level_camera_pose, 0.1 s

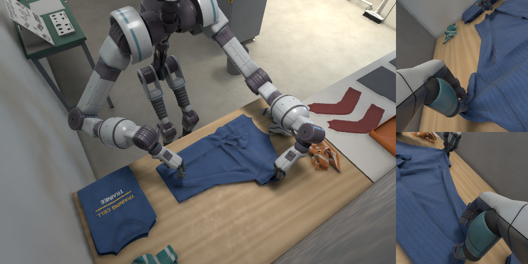R -120 1093 522, 0 100 1, 84 0 -53, 51, tips 21 22 153, 30 93 155, 6 93 155. L 394 1088 500, 7 99 -8, 77 0 64, 0, tips 21 -47 154, 29 -65 155, 5 -61 155. Base. Camera 1971, 0 83 56, 100 0 0
R470773380500600501584500447051t500500500i500500500m500500500 L599772375507599492577500564000t500500500i500500500m500500500 B500500500

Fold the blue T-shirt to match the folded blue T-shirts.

R470779384500600500579500439051i500501500m500501500 L599772375507599492577499564000t504468487i499523490m502509495
